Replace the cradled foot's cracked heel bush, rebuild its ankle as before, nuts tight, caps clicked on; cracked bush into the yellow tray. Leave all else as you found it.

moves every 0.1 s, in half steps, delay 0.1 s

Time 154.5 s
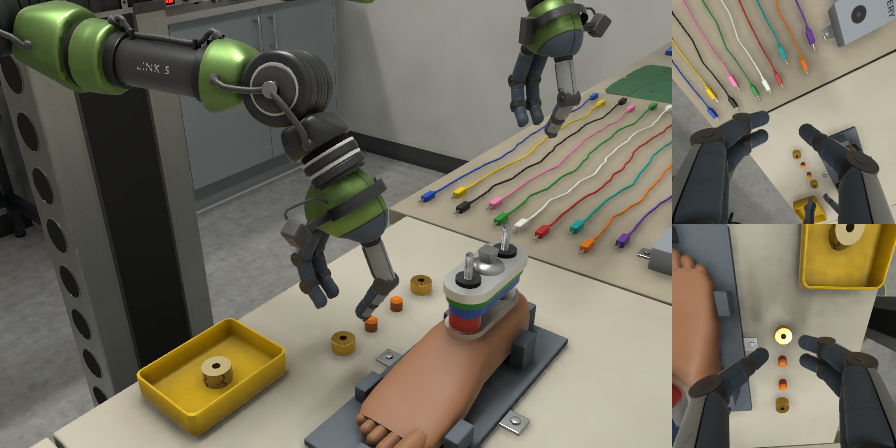C528 R498600392496600503419495558033t500474645i512524646m488524646e407525429 L565569448500600500528500404033t500525645i512476647m488475647e485524507

hold
hold
R498524499
R498546499
R498558499
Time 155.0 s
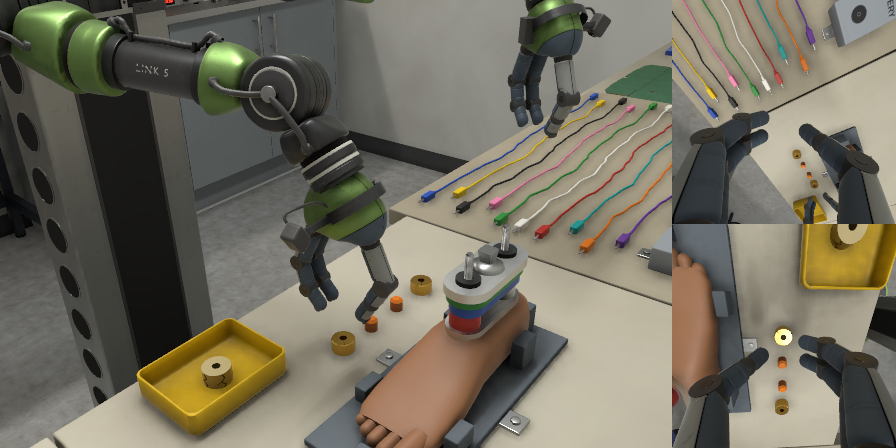C528 R498602392496600503419495558033t500474645i512524646m488524646e407524429 L565569448500600500528500404033t500525645i512476647m488475647e485524507

R498550499
R498536499
R498526499
R497516501
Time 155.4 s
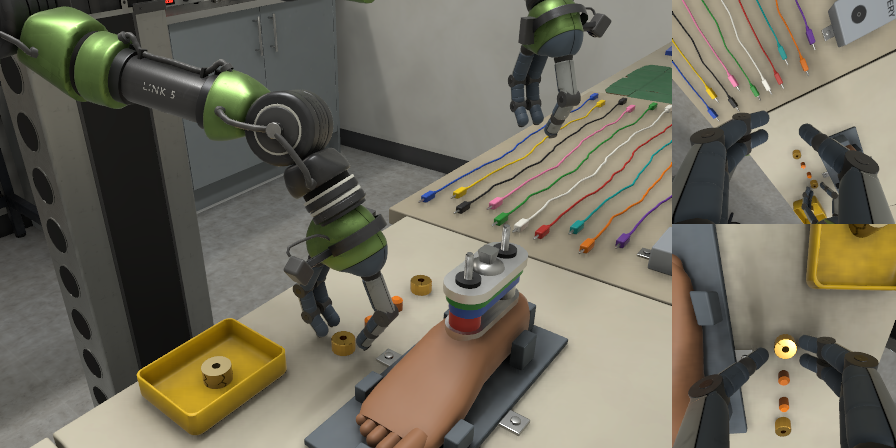C528 R498611392496600503419495558033t500474645i512524646m488524646e410524428 L565569448500600500528500404033t500525645i512476647m488475647e485524507

R497512501
hold
hold
hold
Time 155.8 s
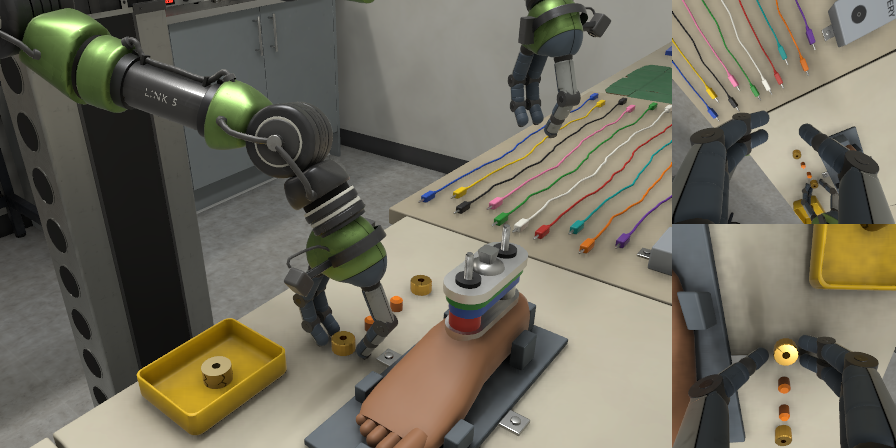C528 R498613392496600503419495558032t500474645i512524646m488524646e410524427 L565569448500600500528500404033t500525645i512476647m488475647e485524507

Rt500504500i500497500m500496500
Rt500505500i500496500
Rt500505500m500496500
Rt500505500i500496500m500496500
Rt500505500i500496500m500496500
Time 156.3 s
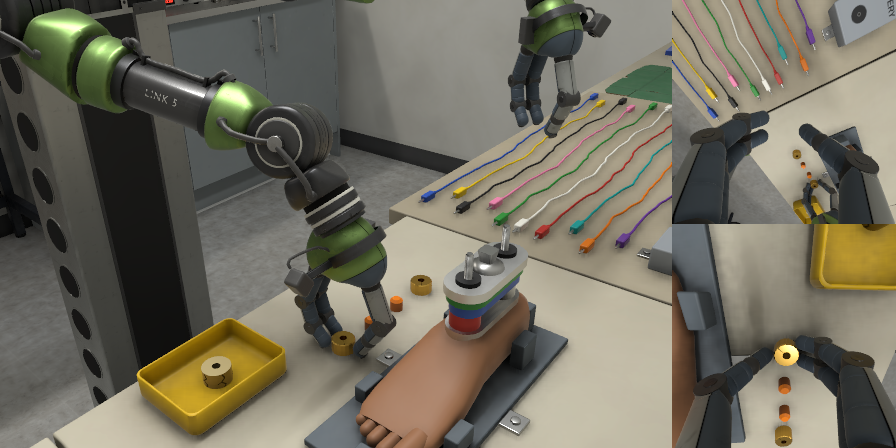C528 R498613392496600503419495558023t500480645i512520646m488520646e410524427 L565569448500600500528500404033t500525645i512476647m488475647e485524507

Ri500496500m500495500
Rt500501500i500499500m500499500
Rt500504498i500498499m500497499
Rt500508497i500495498m500495498
Rt500509497i500494498m500494498
Ri500494498m500493498
Rt500508497
hold
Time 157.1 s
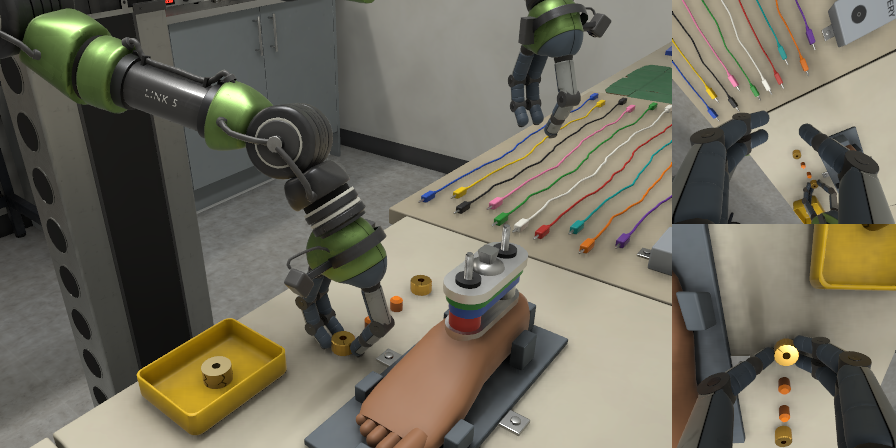C528 R498613392496600503419495558019t500482645i512519646m488518647e410524427 L565569448500600500528500404033t500525645i512476647m488475647e485524507

Ri500494498
hold
hold
R497490501
R497480501
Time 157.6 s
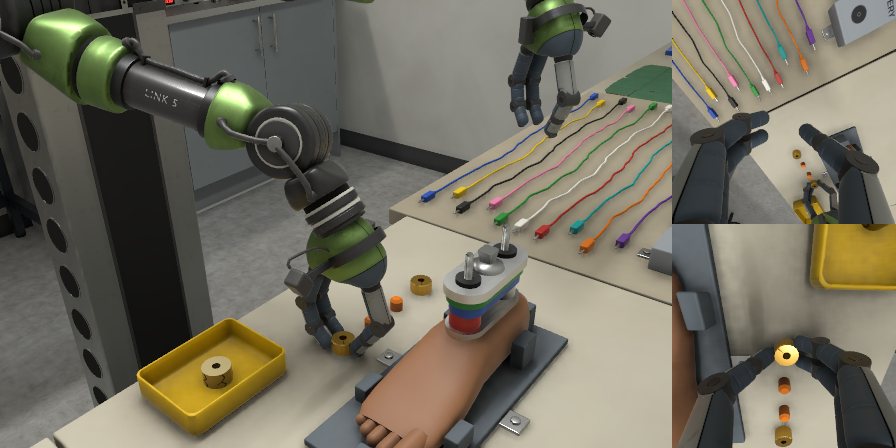C528 R498612392496600503419495558019t500482645i512519646m488519647e410524428 L565569448500600500528500404033t500525645i512476647m488475647e485524507

R497464501
R499446502
R500422500
R504400500
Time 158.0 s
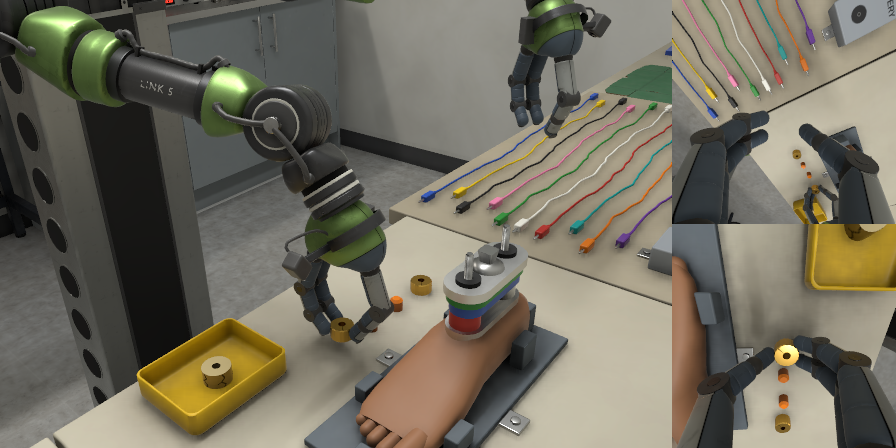C528 R498605392496600503419495558019t500482645i512519646m488519647e408524428 L565569448500600500528500404033t500525645i512476647m488475647e485524507

R509384496
R517374493
R530370486
R541372481
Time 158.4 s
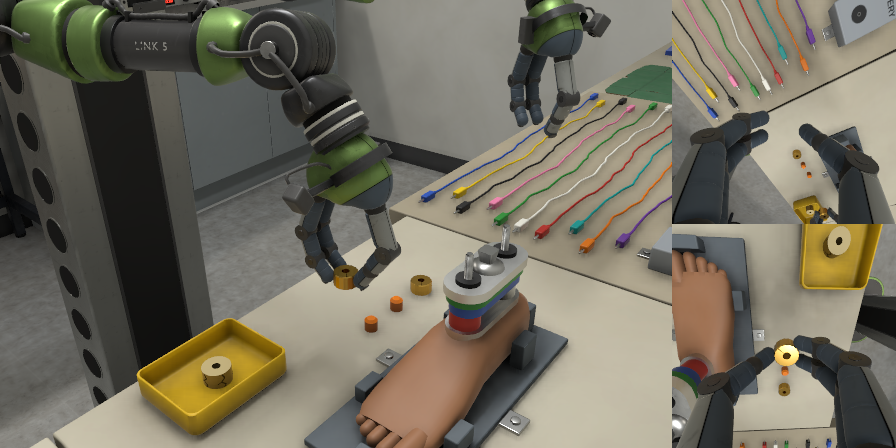C528 R501584391496600503419495558019t500482645i512519646m488519647e407524428 L565569448500600500528500404033t500525645i512476647m488475647e485524507

R559382472
R574396466
R588418460
R592440457
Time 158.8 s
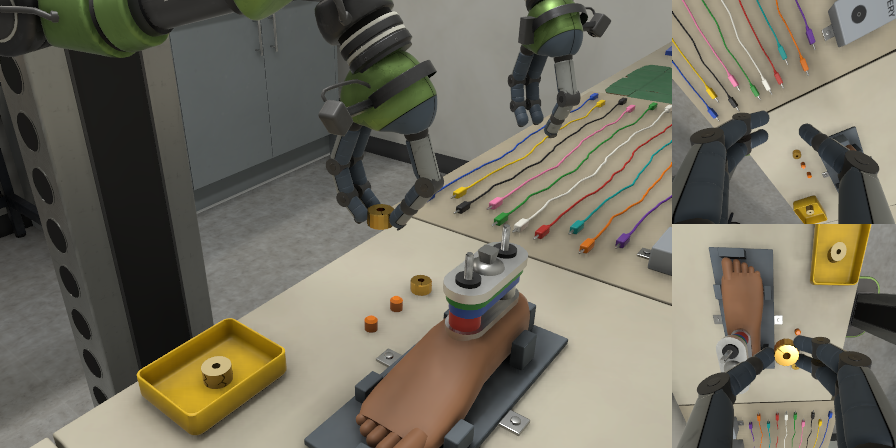C528 R513566385496600503419495558019t500483645i512519646m488519647e420522424 L565569448500600500528500404033t500525645i512476647m488475647e485524507

R588462460
R575480467
R556492475
R539500482
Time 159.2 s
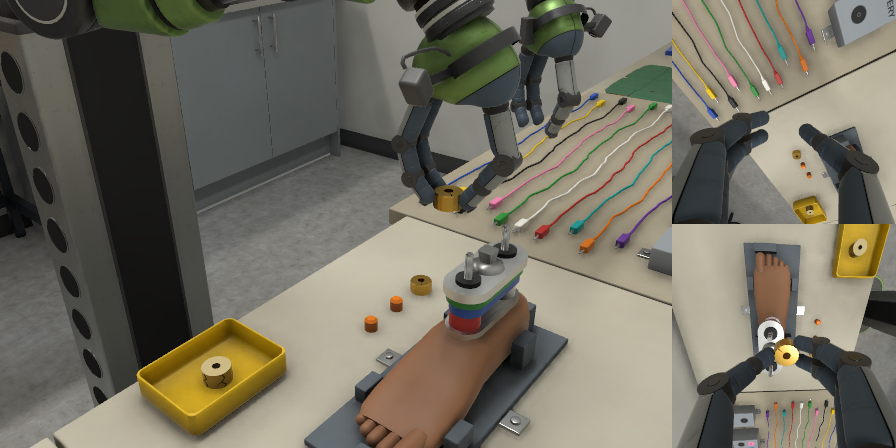C528 R527562379495600503419494558019t500482645i512519646m488519647e434517418 L566570448500600500528500404033t500525645i512476647m488475647e485524507

hold
R507500495
hold
hold
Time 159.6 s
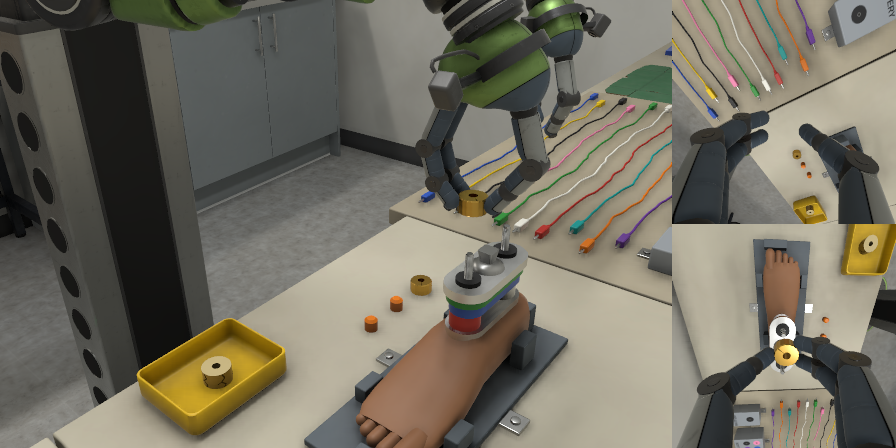C528 R529562378496600503419495558019t500482645i512519646m488519647e437515417 L565569448500600500528500404033t500525645i512476647m488475647e485524507

hold
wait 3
R499524502
R499548502
R498556504
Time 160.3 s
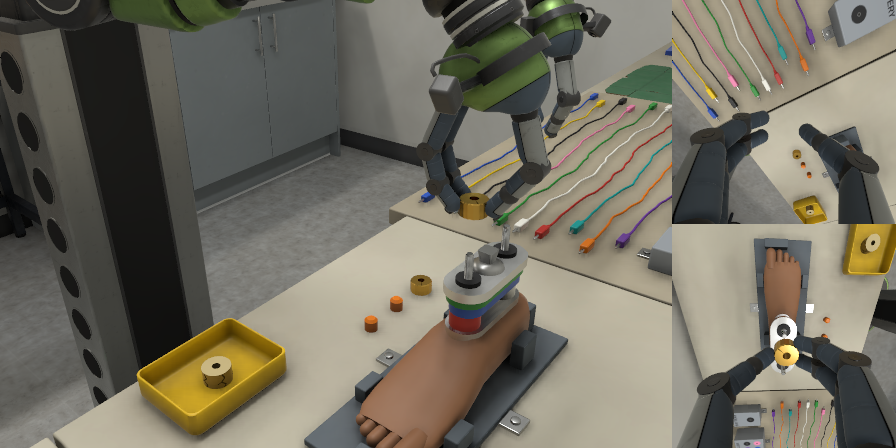C528 R530566378496600503419495558019t500482645i512519646m488519647e437516417 L565569448500600500528500404033t500525645i512476647m488475647e485524507

R499546502
R497532501
R497524501
R497518501
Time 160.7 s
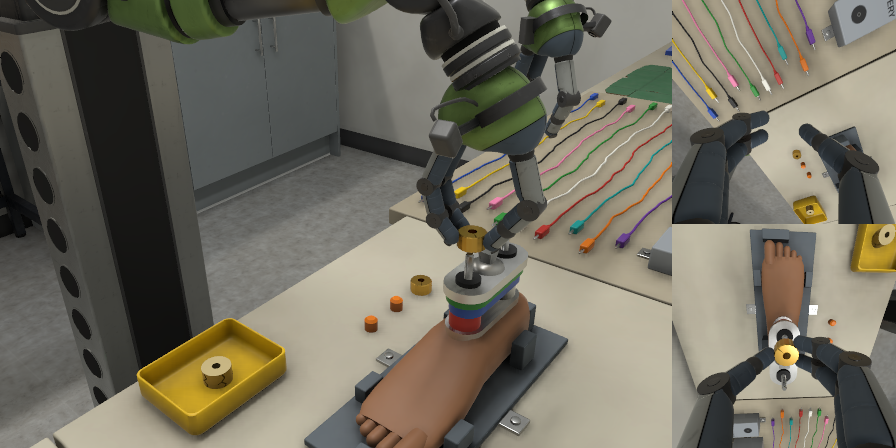C528 R530573378496600503419495558019t500482645i512519646m488519647e437516417 L565570448500600500528500404033t500525645i512476647m488475647e485524507

R497516501
hold
hold
Rt500507498i500493498m500492497
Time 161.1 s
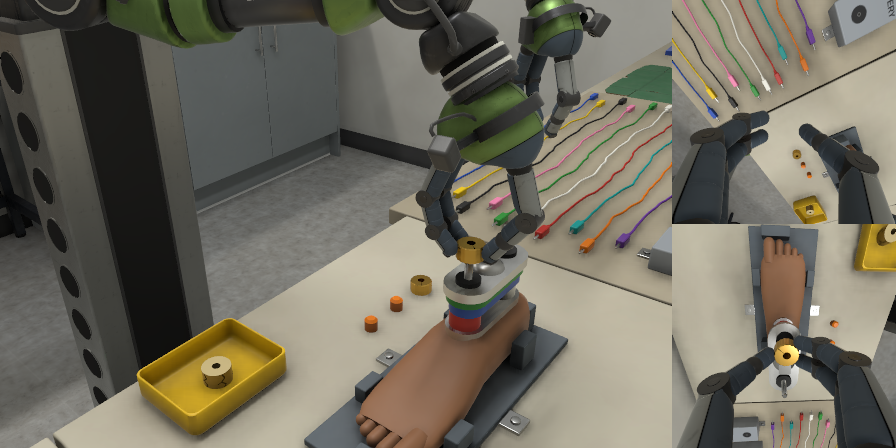C528 R530575378496600503419495558019t500483645i512519646m488519647e437516417 L565569448500600500528500404033t500525645i512476647m488475647e485524507

hold
hold
R497508501
R497518501
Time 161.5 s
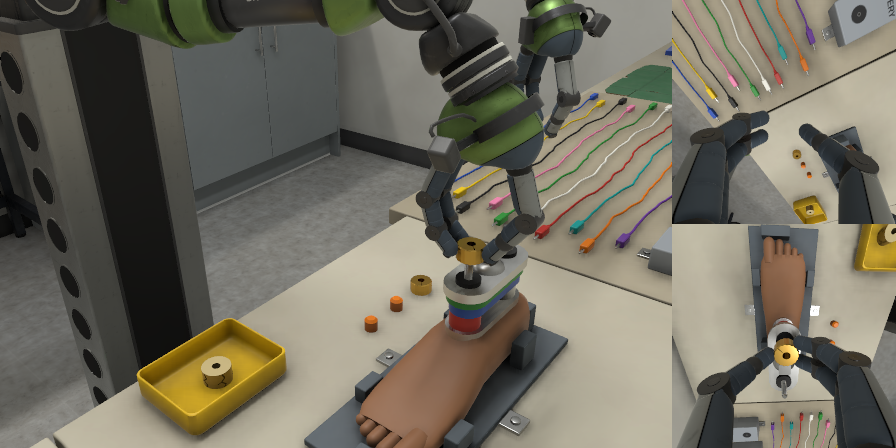C528 R530575378496600503419495558019t500482645i512519646m488518646e437516417 L565569448500600500528500404033t500525645i512476647m488475647e485524507

R497522501
R498518499
R498512499
R498508499t500506498i500495499m500495498
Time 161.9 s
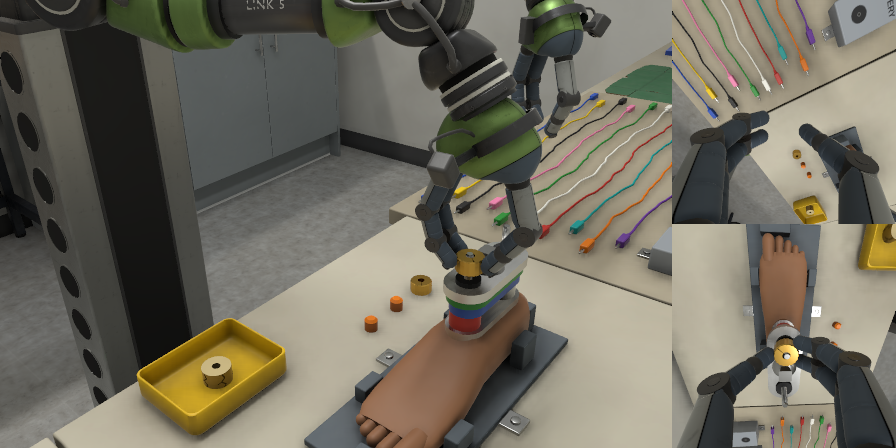C528 R530579378496600503419495558019t500482645i512518646m488518646e437516417 L565569448500600500528500404033t500525645i512476647m488475647e485524507

Rt500502500i500498500m500498500
Rt500499500i500501500m500501500
Rt500498500i500502500m500502500
Rt500496500i500503500m500503500
hold
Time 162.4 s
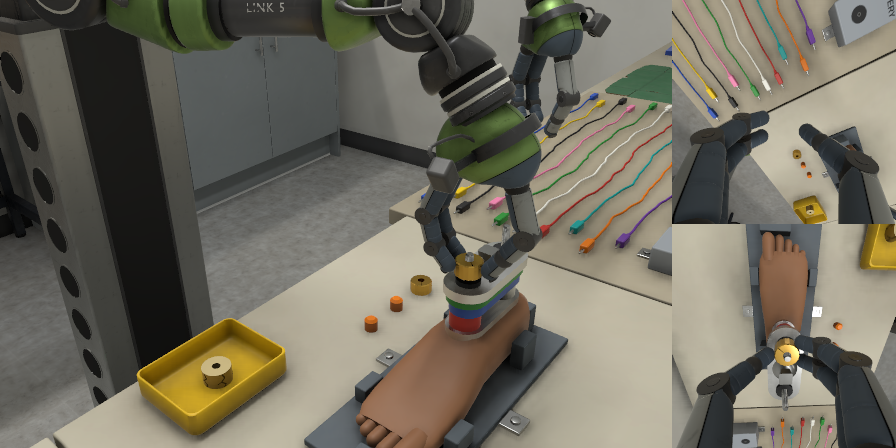C528 R530579378496600503419495558023t500481645i512521647m488521647e437515417 L565569449500600500528500404033t500525645i512476647m488475647e485524507

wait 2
Ri500499500
hold
Rt500499500
Ri500501500
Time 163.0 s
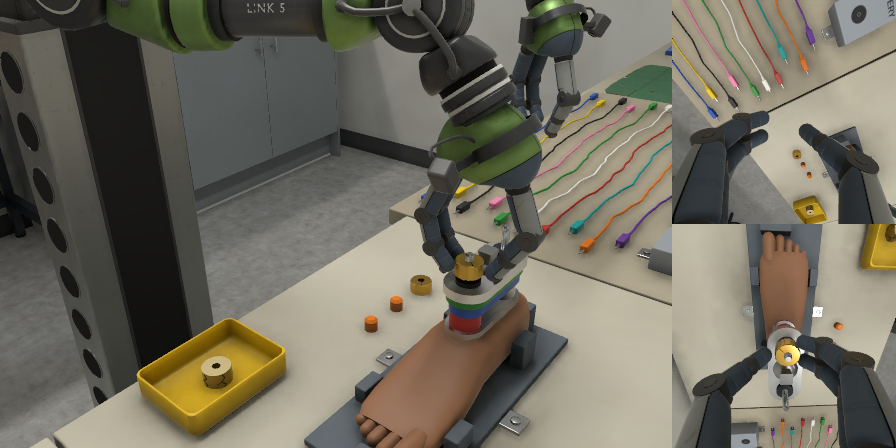C528 R530580378496600503419495558028t500477646i512522647m488522647e437515417 L565570448500600500528500404033t500525645i512476647m488475647e485524507

Ri500501500
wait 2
R498482504
R498470504t500505500i500495500m500496500
R498470504498500499500m500495500
R496482503t500505500i500495500m500495500
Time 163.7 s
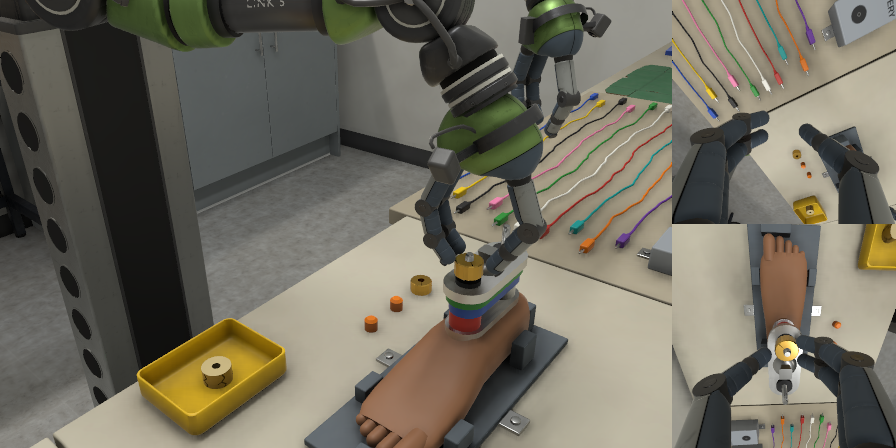C528 R530576378496600503419495558022t500480646i512520647m488520647e436516417 L565569448500600500528500404033t500525645i512476647m488475647e485524507

Rt500504500i500495500m500495500
Rt500509497i500493498m500493498
Rt500502500i500497500m500497500
Rt500507497i500494498m500494498
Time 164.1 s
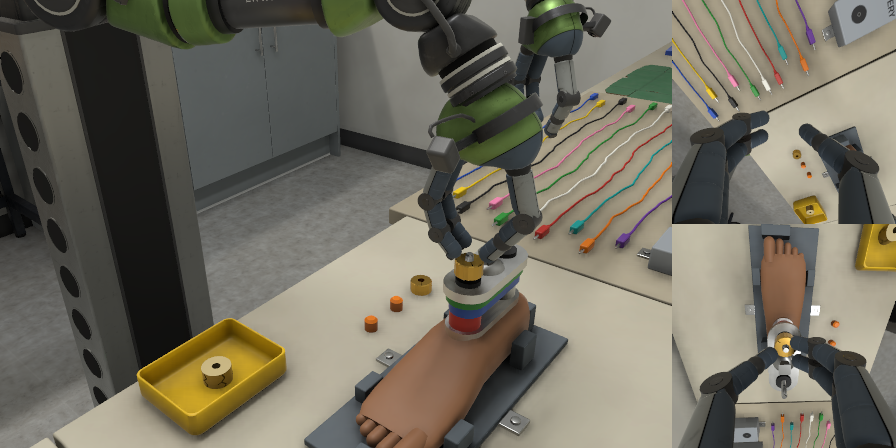C528 R530575378496600502419496558009t500487644i512513646m488513646e436516418 L565569448500600500528500404033t500525645i512476647m488475647e485524507

Rt500497501i500501501m500501501
R497500501
R497506501502500501500t500496502
R497512501
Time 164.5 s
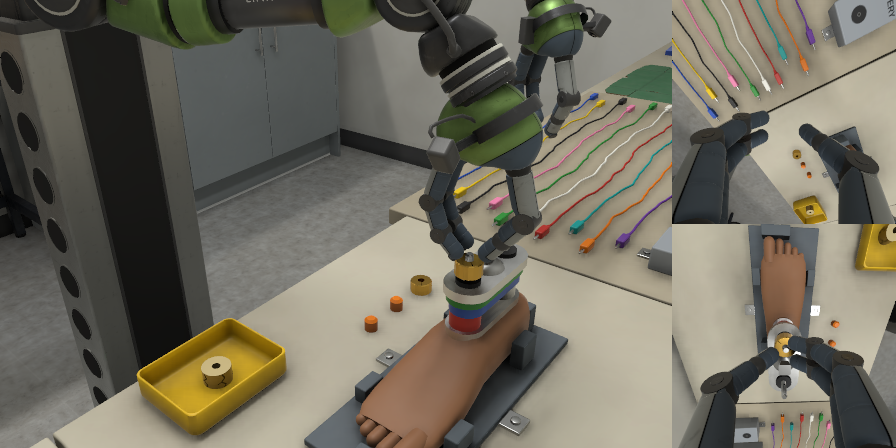C528 R530576378496600502419495558012t500485645i512514647m488514647e436516418 L565569448500600500528500404033t500525645i512476647m488475647e485524507

R498514499504500502500
R498516499502508501500
R496516498502544501500
R496514500500586500500i500501501
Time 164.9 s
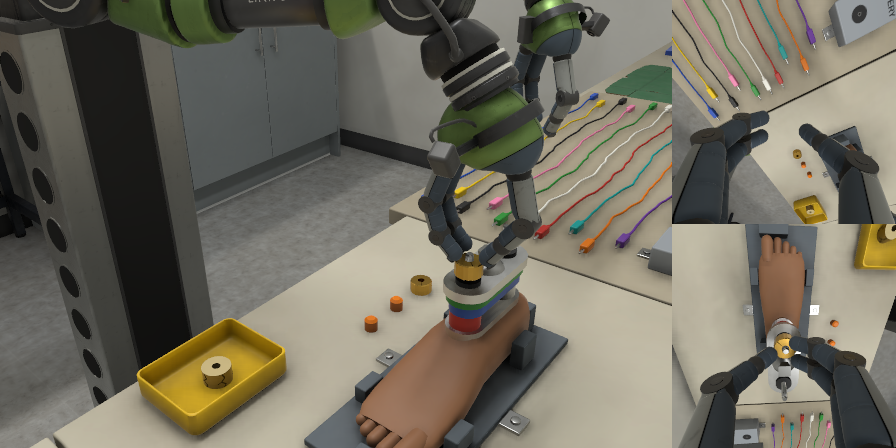C528 R530576378495600504423494563013t500484646i512514645m488514647e438515417 L565569449500600500528500404033t500525645i512476647m488475647e485524507

R496514500500622500500 L501500498
R496514500500638500500i500502503
R496512500498644499500t500501500i500503503
R495512502498644499500
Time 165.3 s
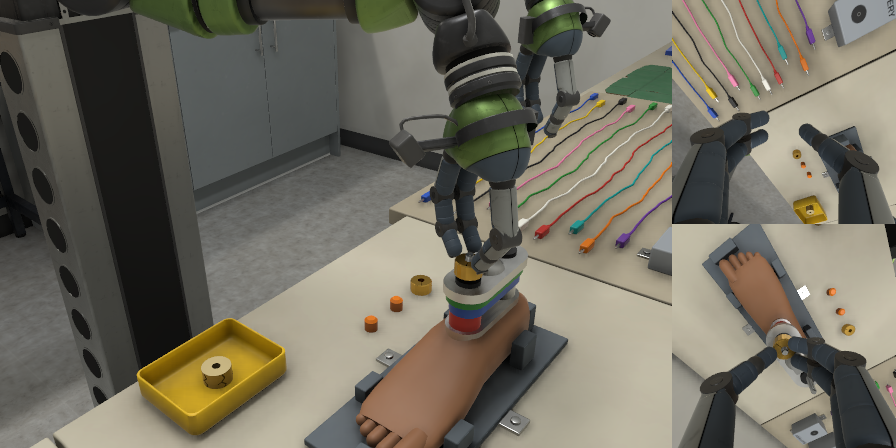C528 R529577378499600507485493599013t500484646i512513645m488514647e445511417 L565569448500600500528500404033t500525645i512476647m488475647e485524507

R495512502497646501500i500504504
R495514502497646501500
R495514502499646502500t500502499i500505504
R495514502499644502500i500507504
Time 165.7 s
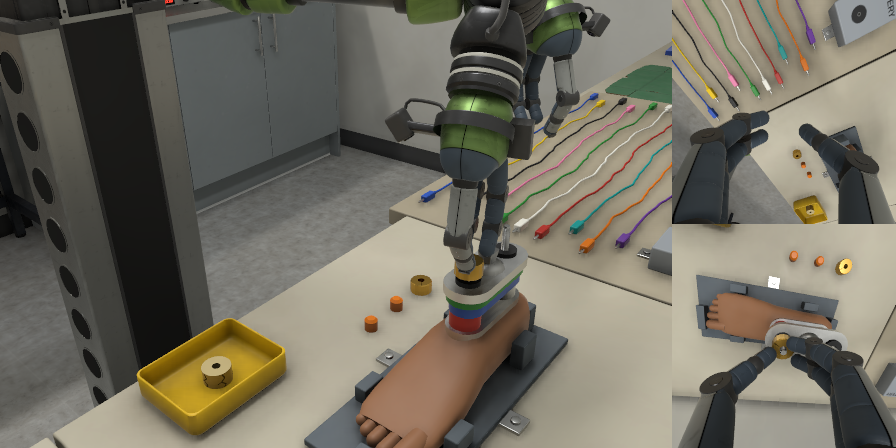C528 R529577378505600505563493577013t500483646i512511645m488514647e457502414 L565569449500600500528500404033t500525645i512476647m488475647e485524507

R495514502499644502500t500503499i500508505
R494514504499644502500t500504499i500509505
R494514504499646502500i500510505
R493514505502646501500t500505499i500512505
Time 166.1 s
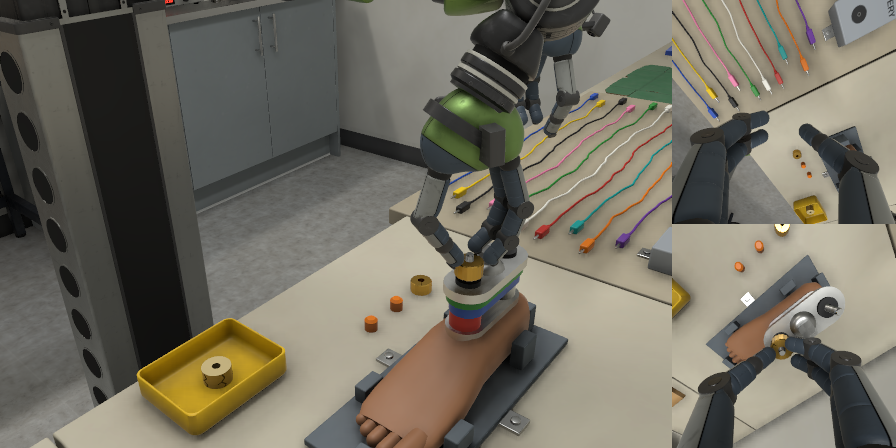C528 R529577378507600500600493506013t500482646i512510645m488514647e467491407 L565569449500600500528500404033t500525645i512476647m488475647e485524507

R495514506502646501500i500513506
R496514507502646501500t500506499i500514506
R496514507502644501500i500515506
R496514507502644501500t500505499i500515506
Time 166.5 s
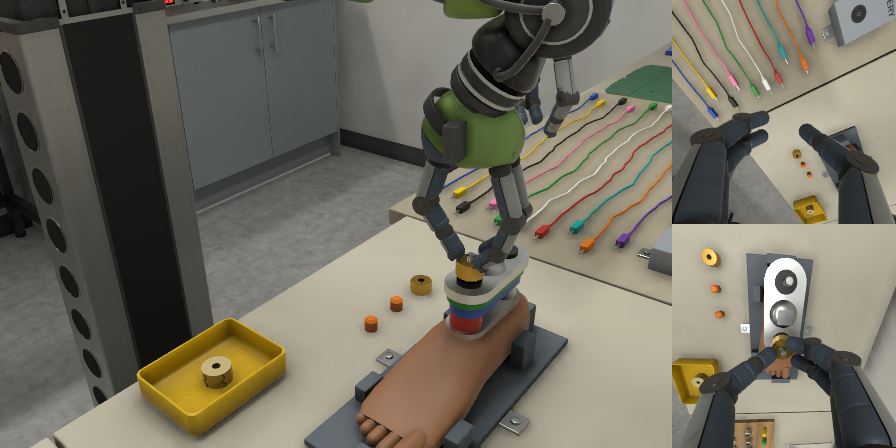C528 R529576378505600495571493430011t500485645i512511646m488514647e465490402 L565569448500600500528500404033t500525645i512476647m488475647e485524507

R499516506502644501500i500516505
R500516504503646499500i500516505
R500516504503646499500t500501500i500517505
R499516502503646499500t500499500
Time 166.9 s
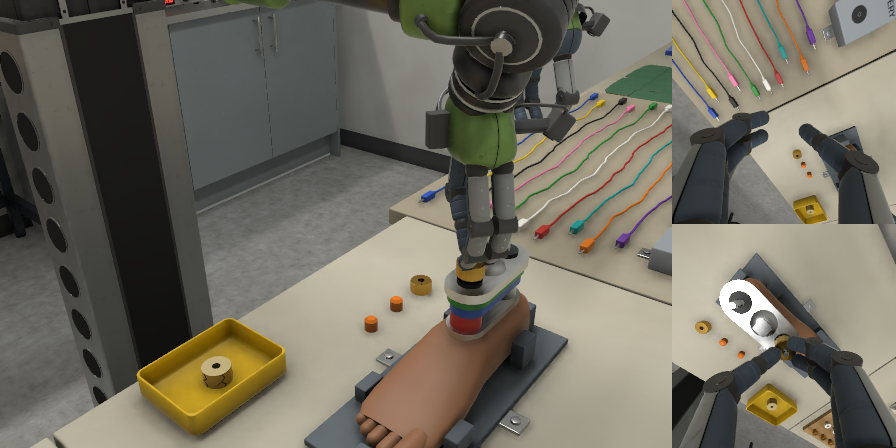C528 R530576379500600492496492400008t500489644i512512646m488516647e454501404 L565569449500600499528500404033t500525645i512476647m488475647e485524507

R497516501503646499500t500498501i500517505m500498499
R498516499503646499500t500497501
R496516500503646499500t500497501
R496516498501644498500t500497501i500517505m500496498
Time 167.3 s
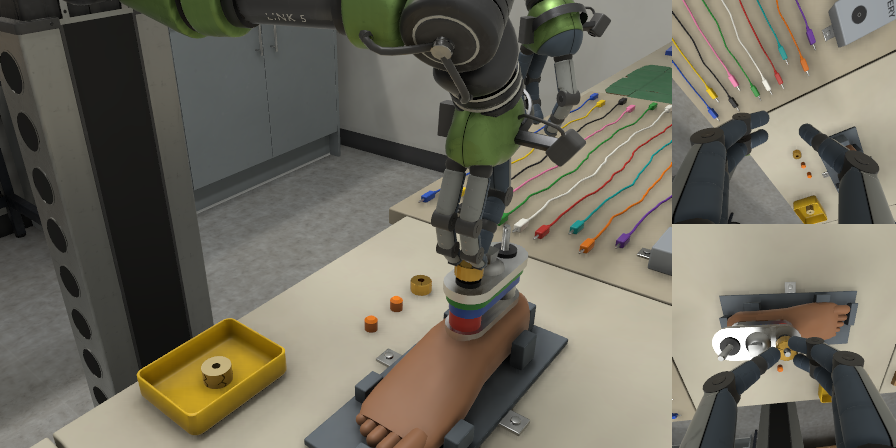C528 R530576379494600495423492437012t500487645i512514646m488518648e443511409 L565569449500600500528500404033t500525645i512476647m488475647e485524507

R495516497501642498500m500495498
R494514499502638496500t500497500i500519505m500496498
R495506502501604494500
R495496502501560494500t500498500i500519505
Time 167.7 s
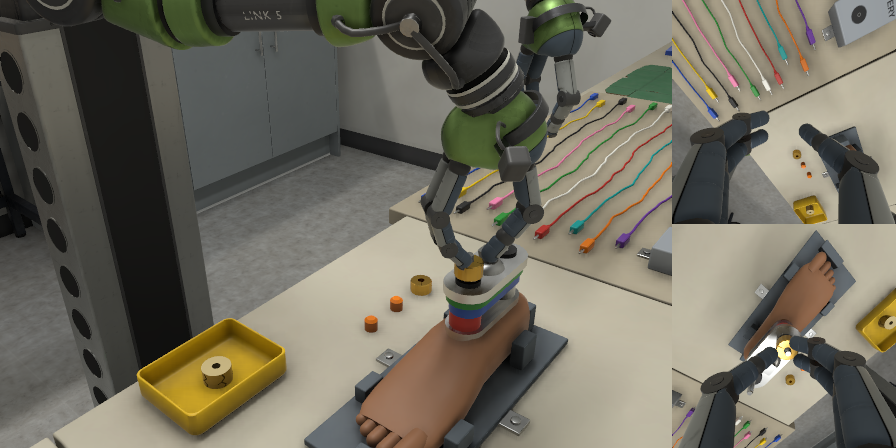C528 R530576378493600500401493508016t500483645i512516646m488517647e437515415 L565569449500600500528500404033t500525645i512476647m488475647e485524507

R493494501i500518505m500496498
R493496501i500513503m500498499
Ri500492497m500501500
Ri500486496m500502501
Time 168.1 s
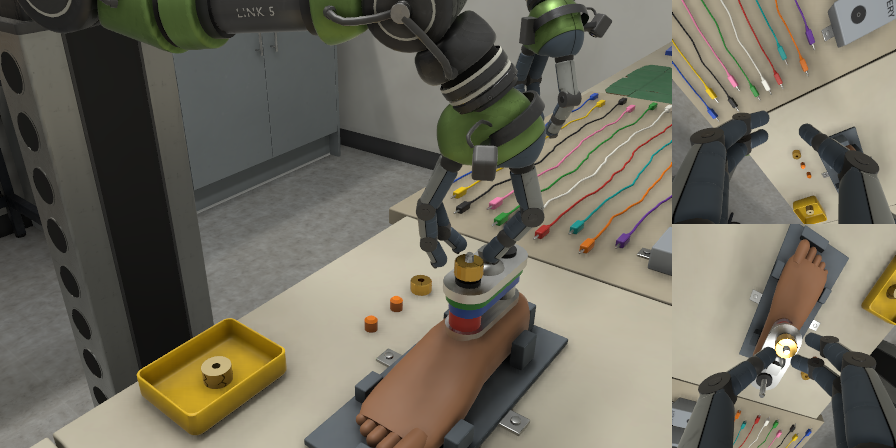C528 R530576378495600501402495518022t500483645i512530650m488514645e435516416 L566569448500600500528500404033t500525645i512476647m488475647e485524507

Ri500487496
hold
Ri500496499
Ri500498500
hold
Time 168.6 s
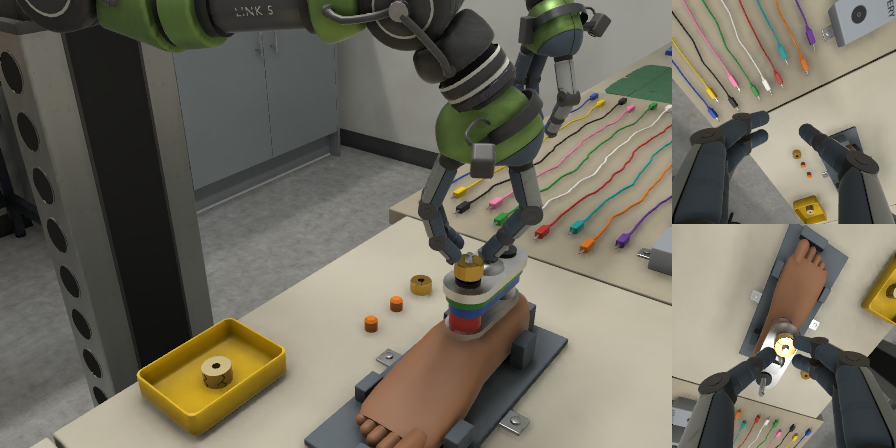C528 R530576379495600501402495518016t500483645i512517647m488516646e435516416 L565569448500600500528500404033t500525645i512476647m488475647e485524507

R500500500m500501500
hold
hold
hold
R497498501500456500500
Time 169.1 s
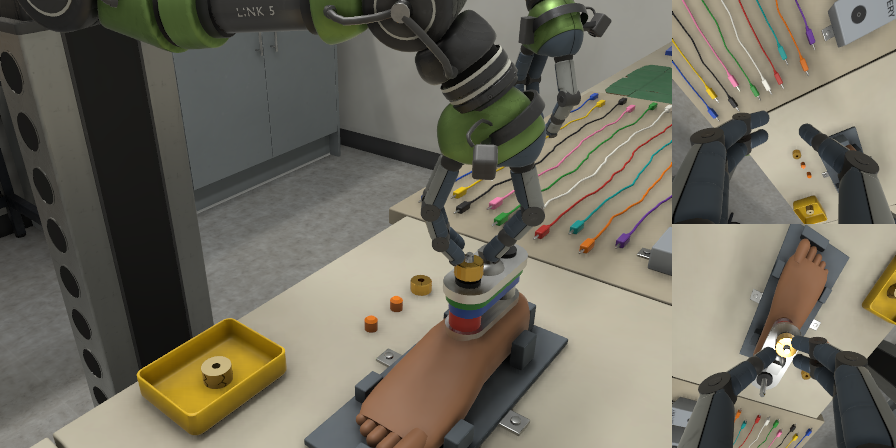C528 R530576379495600501402495518017t500483645i512516647m488517646e436516416 L565569448500600500528500404033t500525645i512476647m488475647e485524507

R496498503500412500500
R496498503501374498500
R498498504501362498500
R499498502501358498500
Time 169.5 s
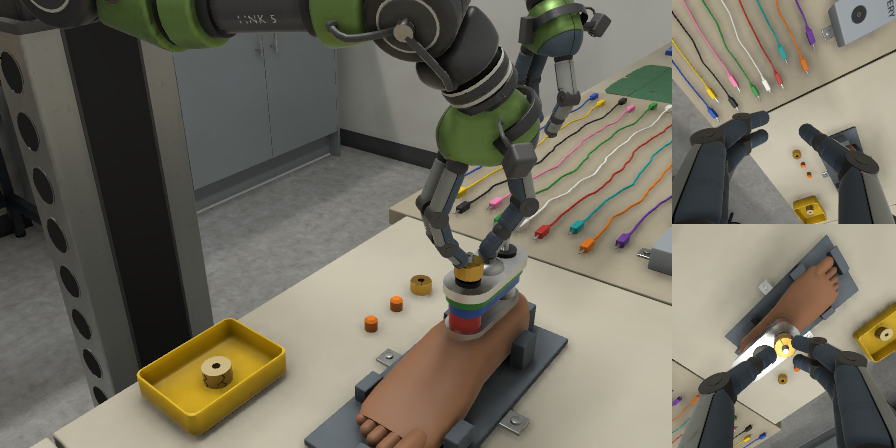C528 R529576379495600498408494460017t500483645i512516647m488517646e439514412 L565569448500600500528500404033t500525645i512476647m488475647e485524507

R499498502501356498500
R497498501503356499500
R496496503503356499500
R495496502502356501500
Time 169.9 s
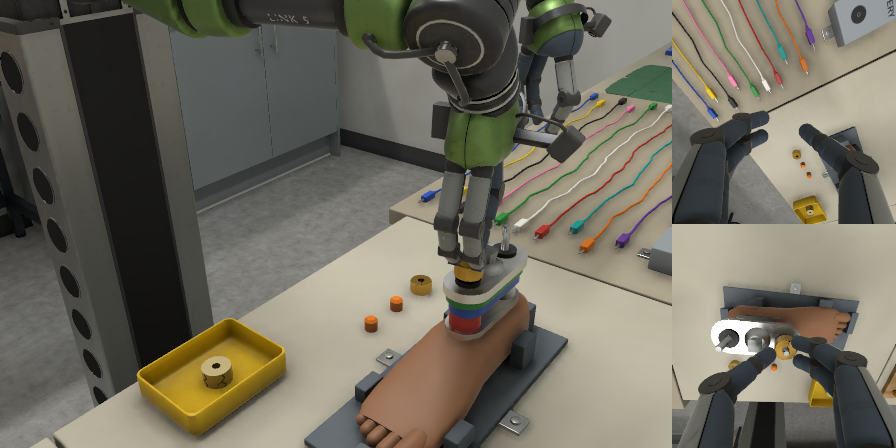C528 R529576379498600495468495405017t500483645i512516647m488517646e449506405 L566569448500600500528500404033t500525645i512476647m488475647e485524507

R495496502502356501500
R495496502502356501500
R495496502502358501500
R495496502502358501500
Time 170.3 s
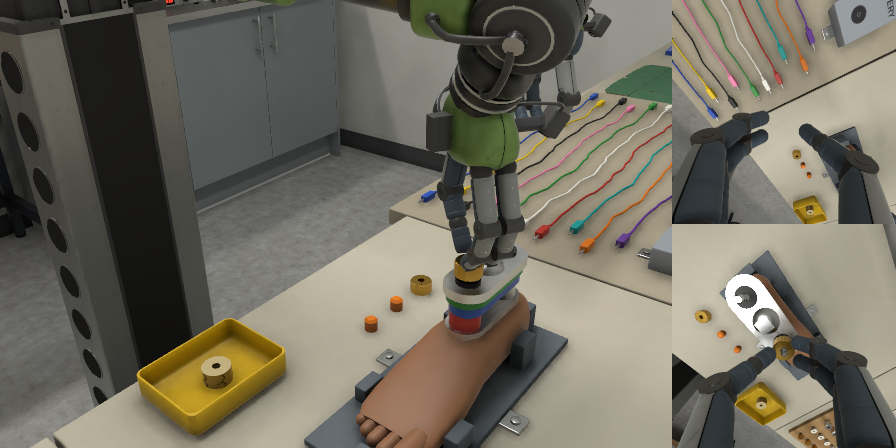C528 R529576379503600495549495413017t500483645i512516647m488517646e461494402 L565569448500600500528500404033t500525645i512476647m488475647e485524507

R495496502501356503500
R495496502499356502500
R495496502499356502500
R494496499500356500500
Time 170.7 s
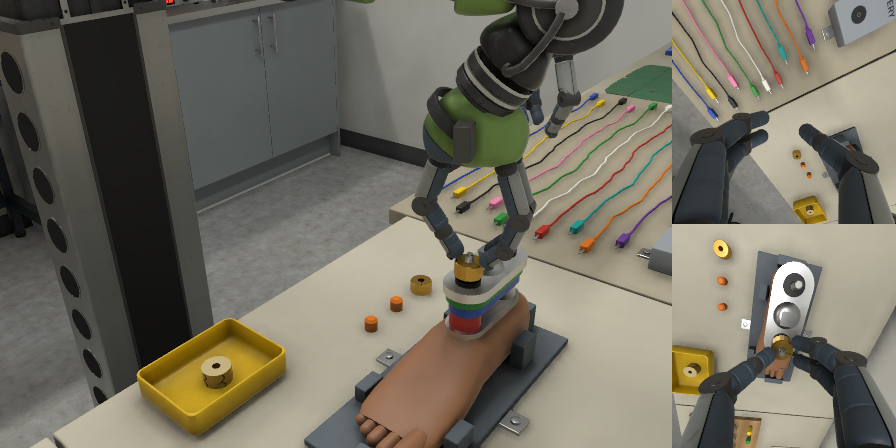C528 R529576379505600499597495478017t500483645i512516647m488517646e468488405 L566570448500600500528500404033t500525645i512476647m488475647e485524507

R494496499500356500500
R494498499499356502500
R495498497499358502500
R496498498497358501500
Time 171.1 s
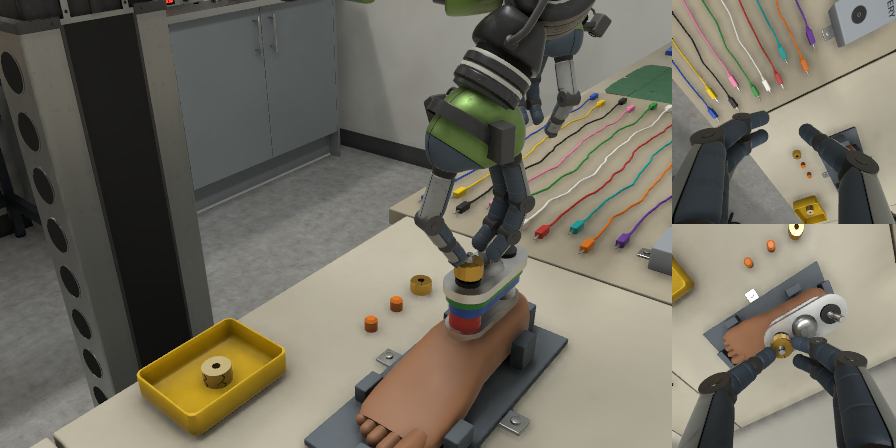C528 R529576378504600503582495557017t500483645i512516647m488517646e461498412 L565569449500600500528500404033t500525645i512476647m488475647e485524507

R496498498497358501500t500502500i500498500m500498500
R497498501497356501500t500504499i500496499
R497498501499356502500t500501500i500498500
R498498499500356500500
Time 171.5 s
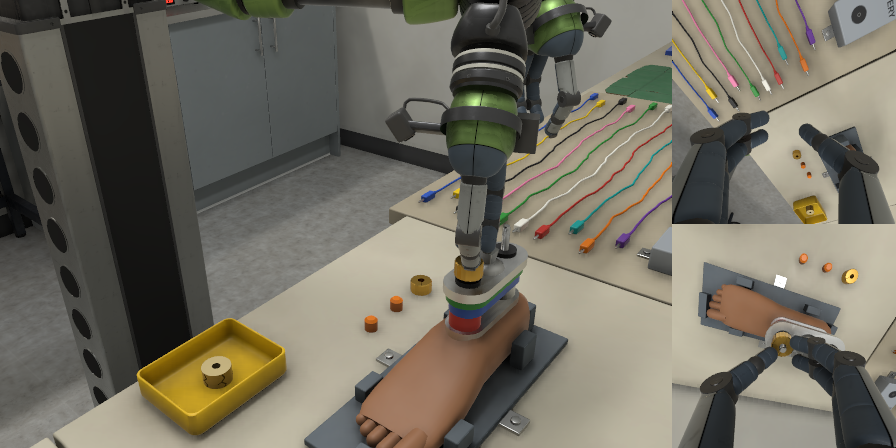C528 R530576378500600505512495599012t500485645i512514646m488515646e449509417 L566569449500600500528500404033t500525645i512476647m488475647e485524507

R498498499500356500500
R498498499499356497500
R500500500499362497500
R499506497499400497500
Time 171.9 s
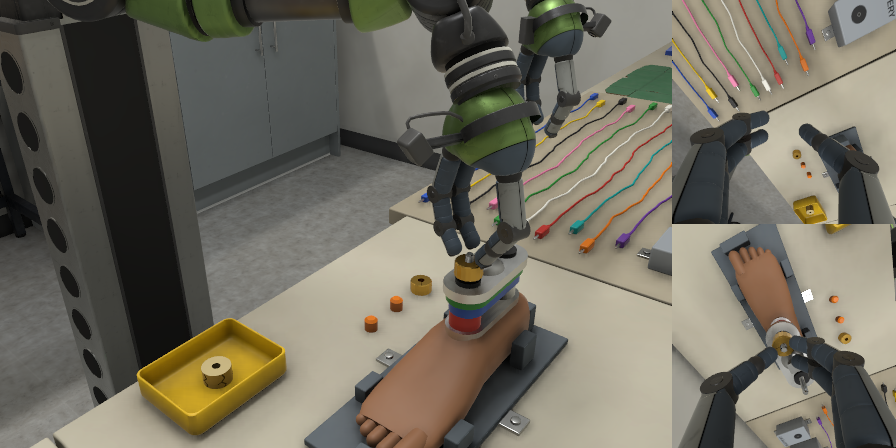C528 R530576379496600504435494576013t500484645i512514647m488515646e438515418 L565569448500600500528500404033t500525645i512476647m488475647e485524507

R499512497500444500500
R498514499502480501500
R496516500502500501500
R496516500502540501500
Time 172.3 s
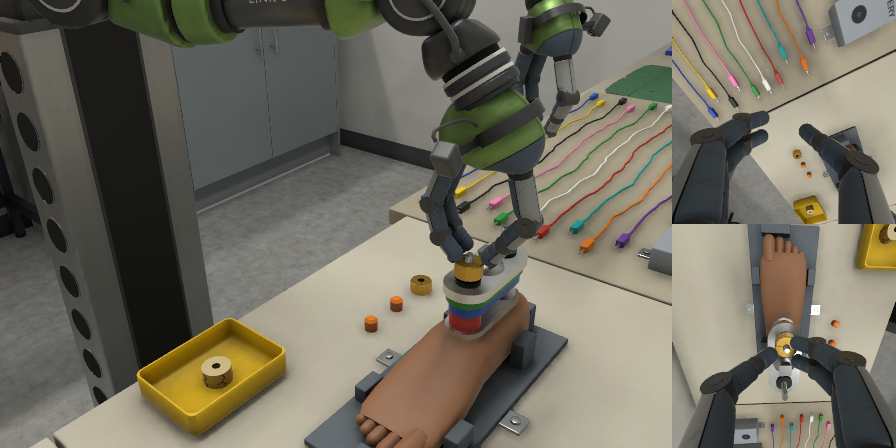C528 R530576378495600503419494558013t500484645i512515646m488515646e438515417 L565569449500600499528500404033t500525645i512476647m488475647e485524507

R495516497502584501500
R495516497502620501500i500502501
R496514500500638500500t500504499i500500501m500498500
R496514500497644501500t500506498i500499501m500496499
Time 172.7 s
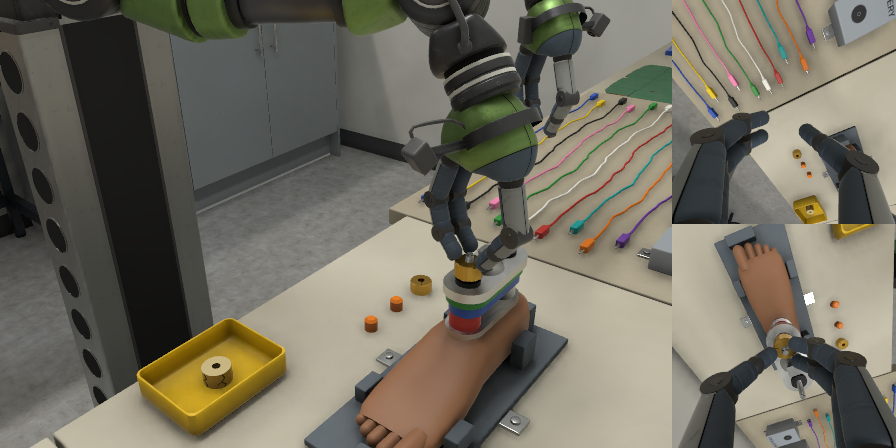C528 R530577378497600507462492592013t500484645i512513644m488514646e443512417 L565569448500600500528500404033t500525645i512476647m488475647e485524507

R495512502497646501500
R495512502497646501500i500499501
R495512502497648501500t500506498i500499501m500497499
R494512504497648501500t500507498i500499501m500496499
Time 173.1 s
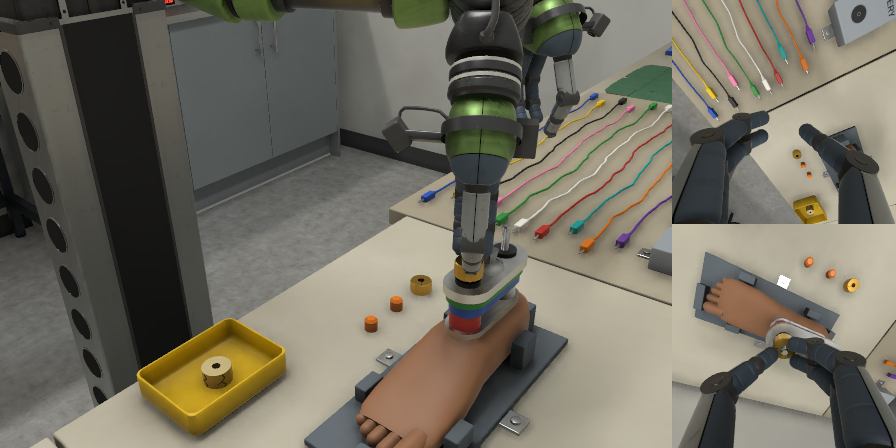C528 R529577378503600507542493590009t500485645i512511644m488512646e454505415 L565569448500600500528500404033t500525645i512476647m488475647e485524507

R493512505499648502500
R495512506499646502500t500508497i500499500m500497498
R494512508501646503500t500509497i500499500m500497498
R495512509501646503500t500508498
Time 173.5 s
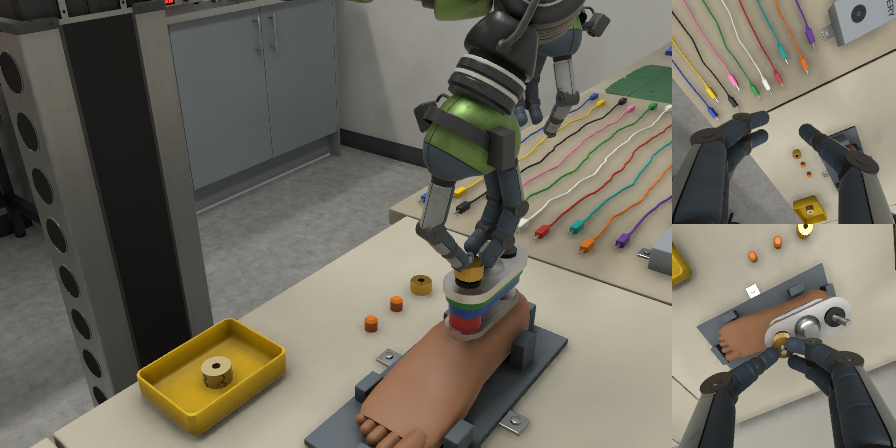C528 R529577378507600501596493529007t500486644i512510643m488510645e464494409 L565569448500600500528500404033t500525645i512476647m488475647e485524507

R497512510501646503500t500509497i500499500m500496498
R499512511501646503500t500511496i500497500m500495498
R499512511502642501500t500512496
R499512511502608501500t500513496i500496500m500494498
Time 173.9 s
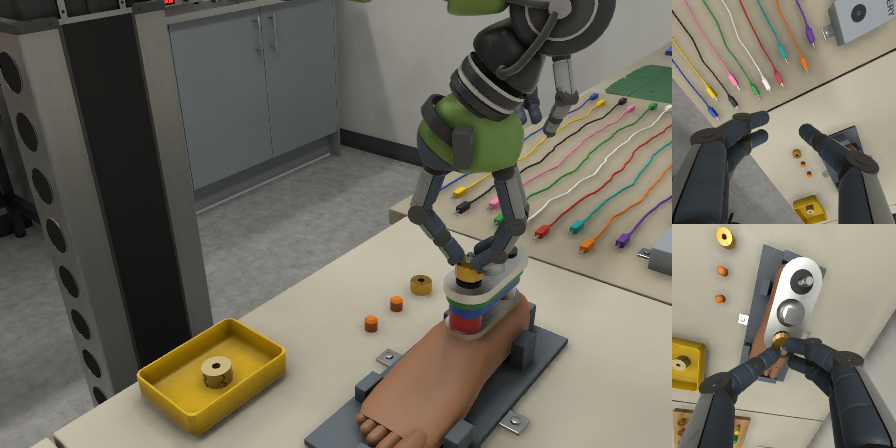C528 R529577378505600496585493448007t500486644i512510643m488511645e469486402 L565569448500600500528500404033t500525645i512476647m488475647e485524507

R498512513502562501500t500513495i500496499m500493497
Rt500514495i500495499
Rt500513495
Ri500496499m500493497
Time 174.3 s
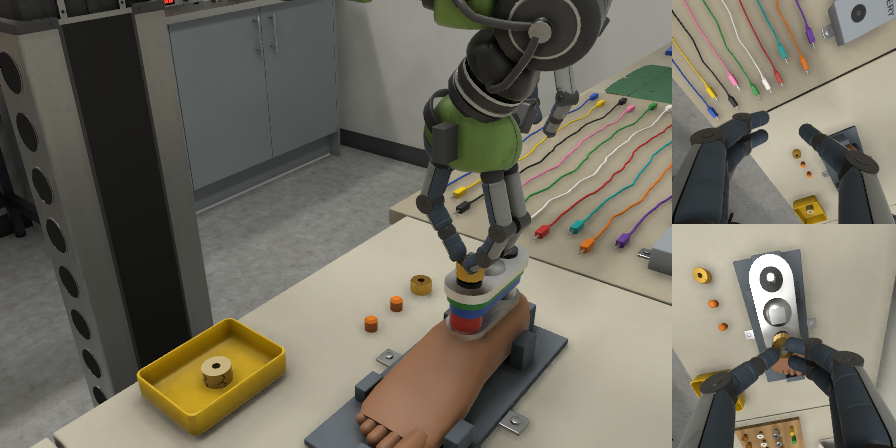C528 R528577378504600495569494427007t500487644i512510643m488511645e466489401 L565569448500600500528500404033t500525645i512476647m488475647e485524507

Rt500512496
R502512510500518500500t500511496m500494498
R503512511500560500500m500493498
R504512509500604500500
R504512509500632500500
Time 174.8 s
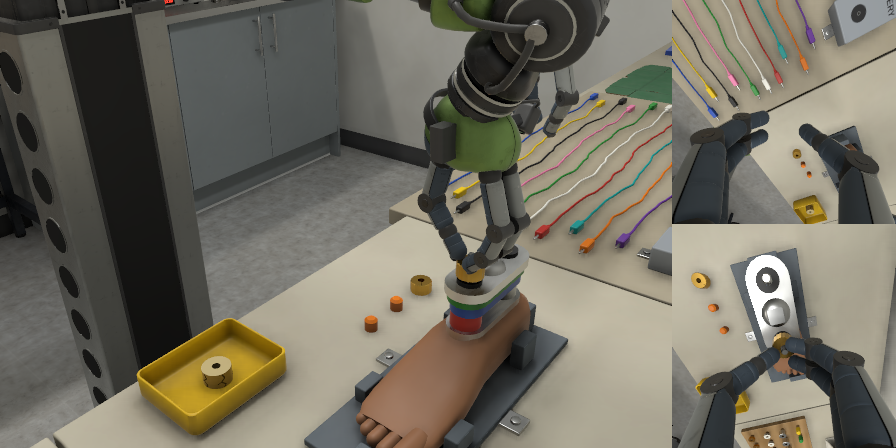C528 R529577378503600494554494416006t500488643i512509643m488512645e462493401 L565569448500600500528500404033t500525645i512476647m488475647e485524507

R505512507500642500500i500497500m500493497
R504512506501644498500t500509497i500498500
R504512505501644498500m500493497
R504512502501644498500t500508497i500498500
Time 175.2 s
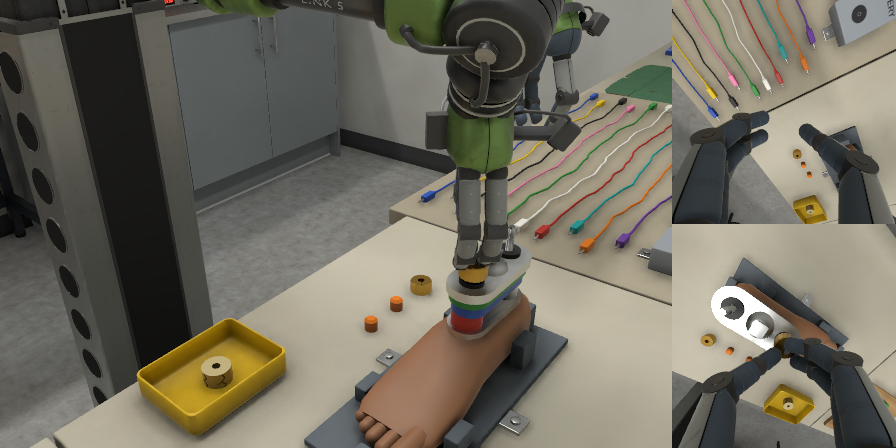C528 R529577379498600493477493403005t500489643i512509643m488513646e450505405 L565569449500600500528500404033t500525645i512476647m488475647e485524507

R502512501501646498500
R500512500501646498500t500507498m500493498
R498512499501644498500
R497512496501642498500i500499500
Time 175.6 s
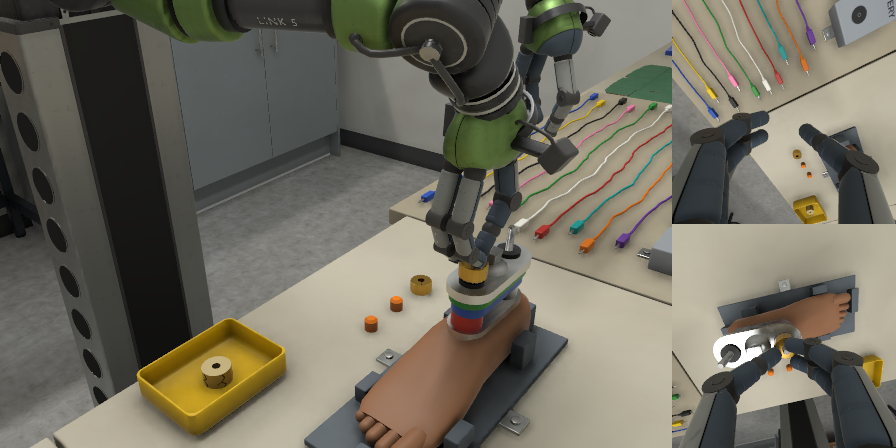C528 R530577379494600496413493452005t500489643i512509643m488514645e440513411 L565569449500600500528500404033t500525645i512476647m488475647e485524507

R496510495501626498500
R495500497500586496500t500503499i500501502m500496499
R494492499498532495500t500497501i500505503m500501500
R494490499499464497500t500493502i500507504m500503501
